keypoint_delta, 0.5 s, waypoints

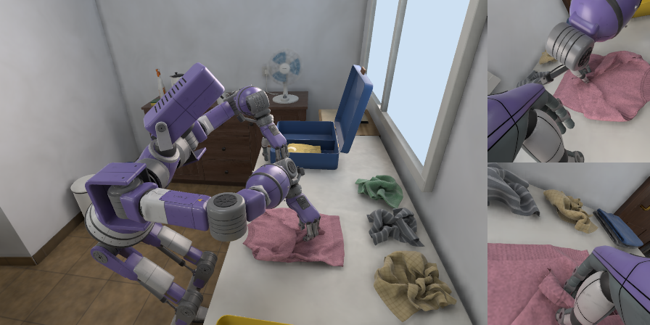R 161 669 695, -1 100 1, 58 1 -82, 14, tips 15 30 124, 21 58 126, 4 59 126, -12 63 121. L 66 517 916, -10 99 10, -67 -14 73, 34, tips 15 -22 124, 21 -71 125, 4 -72 125, -12 -72 122. Base. Camera 690, -4 49 87, 100 7 0

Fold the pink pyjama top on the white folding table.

R500500500508500489492500511t500509500i500490499m500489500r500492500 L500500500497499503503501497t500500500i500500501m500499500r500500500
